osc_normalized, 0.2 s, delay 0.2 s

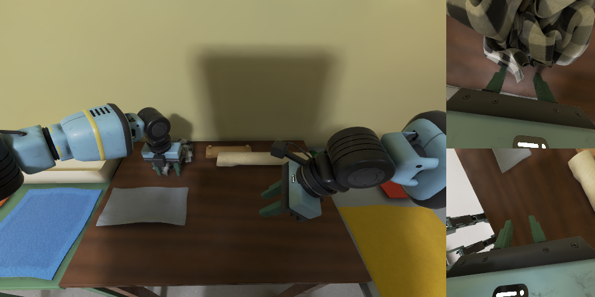R 393 -100 956, 12 48 -87, 97 -24 0, 34. L 581 189 833, 0 1 -100, -4 -100 -1, 56. Base. Head 0 45. Camera 185 0 1337, 71 0 -70, 0 -100 0

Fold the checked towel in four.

[0.000, 0.000, 0.000, 0.000, 0.000, 0.000, 0.38, -0.001, 0.001, 0.002, -0.006, 0.006, -0.001, 0.07, 0.000, 0.000, 0.000, 0.000, 0.000]
